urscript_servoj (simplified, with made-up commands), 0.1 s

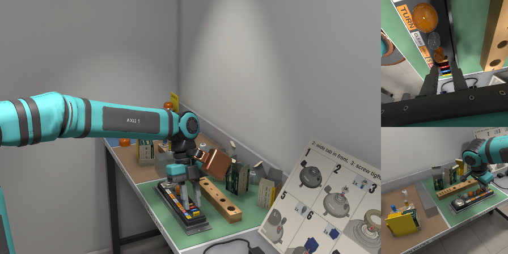R joints -29 -7 115 -20 80 113, 525 169 52, 7 -35 -93, 98 19 0, 26. Camera 287 -698 636, 24 90 -36, 97 -25 2
servoj([-0.5049, -0.1201, 1.9997, -0.3558, 1.3888, 1.9679])
rq_move(195)

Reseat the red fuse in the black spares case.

servoj([-0.5053, -0.1194, 1.9995, -0.3558, 1.3897, 1.9679])
rq_move(220)
